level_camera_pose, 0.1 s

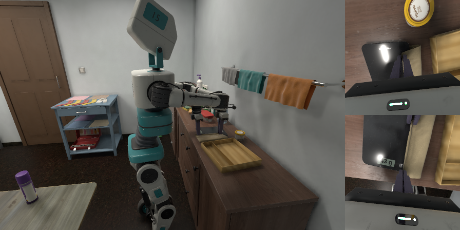R 183 550 1090, 10 99 1, 13 0 -99, 2. L 347 552 1106, 0 100 0, 13 0 -99, 7. Base. Camera 588, -1 35 94, 100 2 0
R546638523510599501513500401002 L587638527500600500513500401007 B500500500

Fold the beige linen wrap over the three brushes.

R545638522510600501513500401014 L587638527500600500513500401014
